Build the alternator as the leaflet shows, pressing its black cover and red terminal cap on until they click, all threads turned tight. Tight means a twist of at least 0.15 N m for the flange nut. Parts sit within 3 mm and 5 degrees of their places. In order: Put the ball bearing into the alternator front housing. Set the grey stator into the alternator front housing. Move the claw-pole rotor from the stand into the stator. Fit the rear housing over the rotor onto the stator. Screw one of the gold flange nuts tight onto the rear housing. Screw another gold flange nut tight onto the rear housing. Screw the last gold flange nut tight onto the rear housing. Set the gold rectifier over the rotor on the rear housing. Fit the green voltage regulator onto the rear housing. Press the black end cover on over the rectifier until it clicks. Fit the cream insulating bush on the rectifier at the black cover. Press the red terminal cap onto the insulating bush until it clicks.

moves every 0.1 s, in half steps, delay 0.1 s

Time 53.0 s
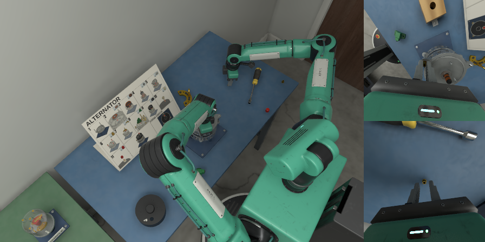C561 R558822491499600500504500400025e646741470 L517789399500600500474500597009e486684326

L501504496500508498500
L501502496500546500500
L501502496500588500500
L502502498500608498500
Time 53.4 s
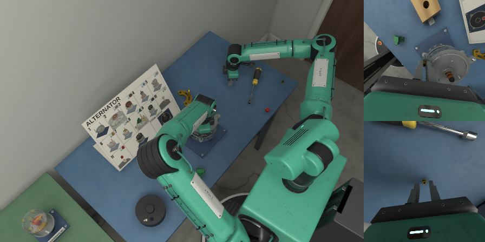C561 R559822491499600500504500400025e646741470 L517789399500600500497500600009e484685326

L502502498500612498500
L502502498502614498500
L502500498502614498500e466544499
L502500498500614498500
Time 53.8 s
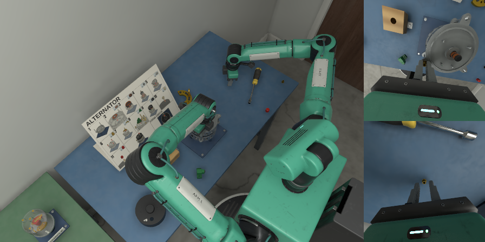C561 R558822491499600500504500400025e646741470 L517789399500600500571500571009e475695325

L502500498500614500500
L502500498502614498500
L502500498502612498500
L502500498500612498500e479540503
